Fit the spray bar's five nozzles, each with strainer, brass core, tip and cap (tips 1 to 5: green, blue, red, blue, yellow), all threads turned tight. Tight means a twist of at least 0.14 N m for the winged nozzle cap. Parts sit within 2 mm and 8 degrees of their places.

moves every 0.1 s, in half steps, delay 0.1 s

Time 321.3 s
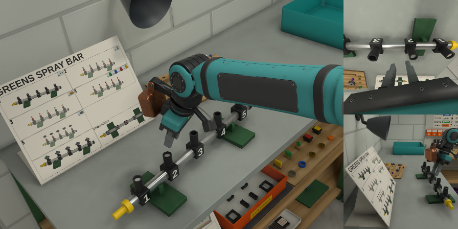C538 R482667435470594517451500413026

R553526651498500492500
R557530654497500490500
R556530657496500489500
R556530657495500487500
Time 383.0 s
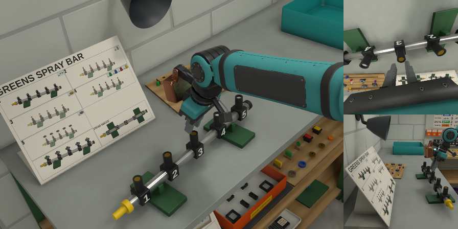C538 R495666445474594523435501424022

R513522637493500492500
R516528653491500489500
R517532660490500488500
R518532662487500485500
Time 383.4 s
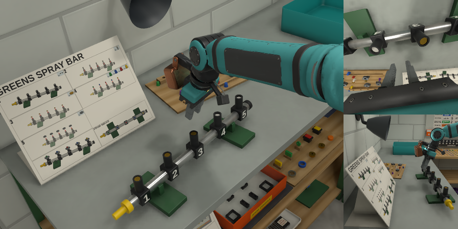C538 R497669465477595520435500424026

R518534662486500483500
R518534662484500482500
R518536662486500481500
R518536662486500481500
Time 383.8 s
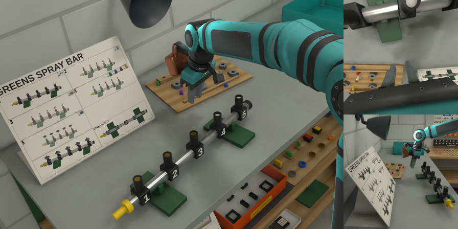C538 R499674491485598512435499424026

R518536662487500482500
R518536662487500485500
R516538660490500488500
R513538647492500491500
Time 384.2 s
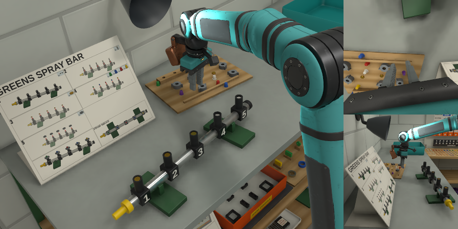C538 R502680517495600504435500424026

R511538630495500491500
R510534597
R505530567
R503520537
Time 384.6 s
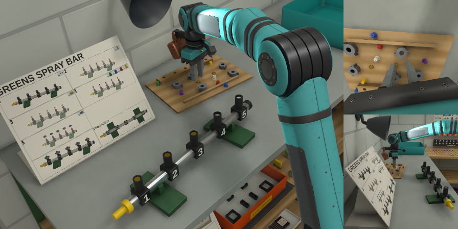C538 R504687539500600499435499424026

hold
hold
hold
hold
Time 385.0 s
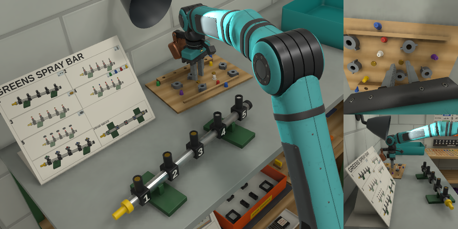C538 R504690544500600500435500424026

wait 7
R499506496
R498514494
R496522495
R497522497
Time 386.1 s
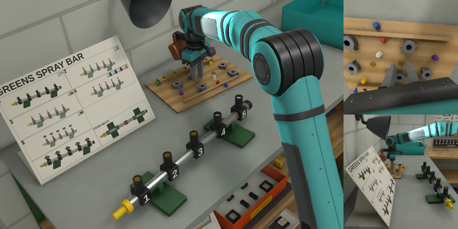C538 R504691543500600500435500424026

R499516498
hold
hold
R500498497500500500486
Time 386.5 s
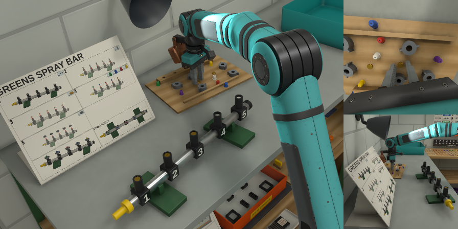C538 R504694543500600500435500424026

hold
hold
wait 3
R500478497
R501458492
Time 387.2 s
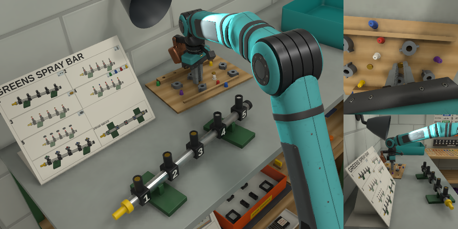C538 R504694543500600500435500424014

R504432470
R507420441
R512416403
R515424374
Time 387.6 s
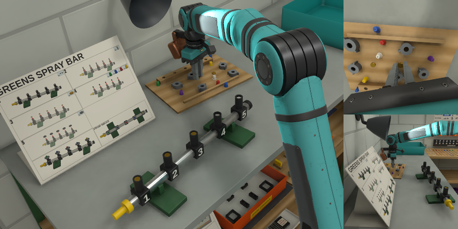C538 R504686540500600500435500424014

R518434355
R517446345
R519454341
R519462338
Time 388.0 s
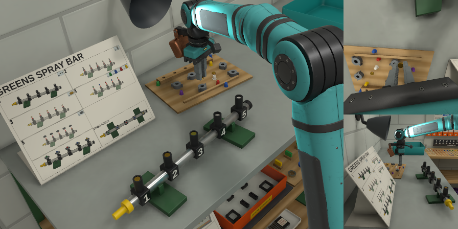C538 R507675519500600500435500424014

R522466339
R521468337
R521470337
R521472340
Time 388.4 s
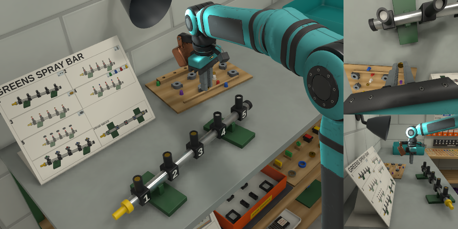C538 R510670494500600500435500424014

R518478352
R517484369
R515496400
R508506430
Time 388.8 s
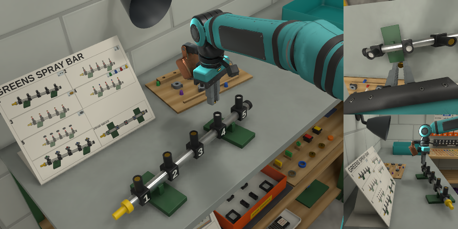C538 R513666470500600500435500424014

R506508461
hold
hold
hold
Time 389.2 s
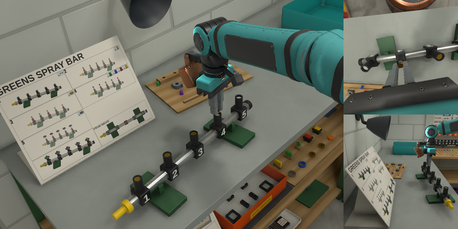C538 R514668461500600500435500424014

R500498497
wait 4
R502498499501500502500
hold
hold
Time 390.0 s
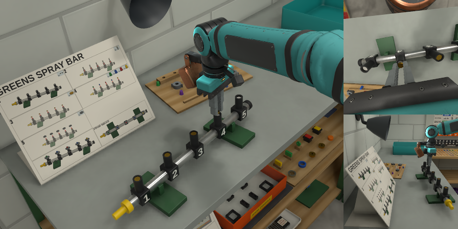C538 R514668461500600500435500424014

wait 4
R502502499
R502504499
R502508499
R502506499
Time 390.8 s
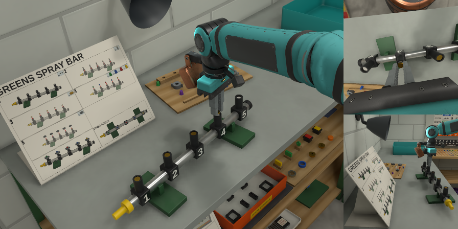C538 R514668461500600500435500424014

R502506499
hold
hold
hold
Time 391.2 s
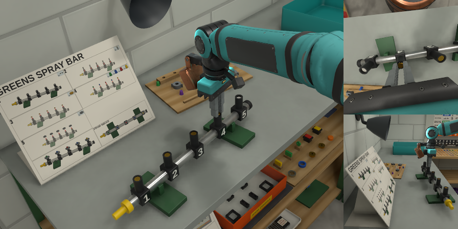C538 R514669461500600500435500424014

hold
hold
R500498497500500500508
hold
hold
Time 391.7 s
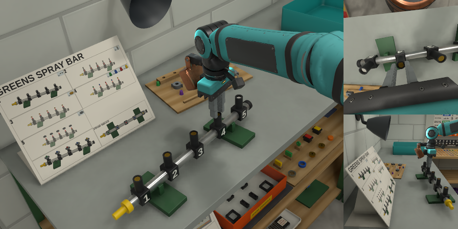C538 R514669461500600500435500424022

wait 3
R501486504
R500476513
R503480537
R505494567500500500504
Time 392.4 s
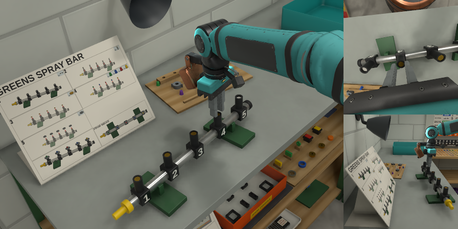C538 R514668462500600500435500424022

R506508603
R507520628
R509526645
R510530652
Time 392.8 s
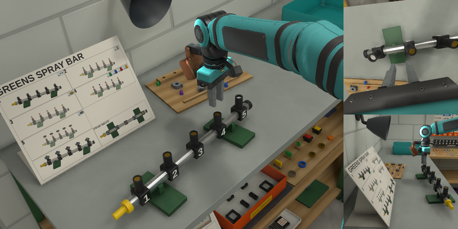C538 R515668475500600500435500424026

R512530656
R511532657
R511532657
R511534657
